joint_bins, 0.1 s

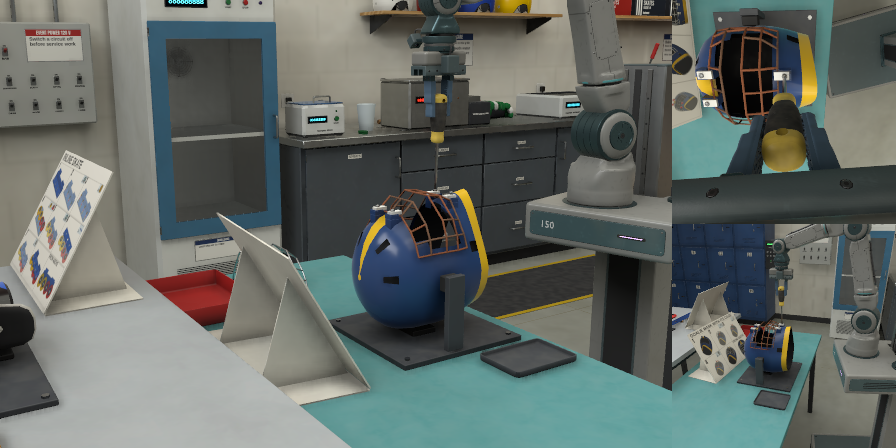R joints 23 7 -2 103 0 70 75, 445 -176 1212, 0 0 -100, -99 17 0, 31. Torso joints 596. Base. Camera 1719 821 1331, -68 -70 -22, -71 70 -1

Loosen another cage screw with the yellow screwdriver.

130 127 130 129 128 128 92 50 128 128 128 128
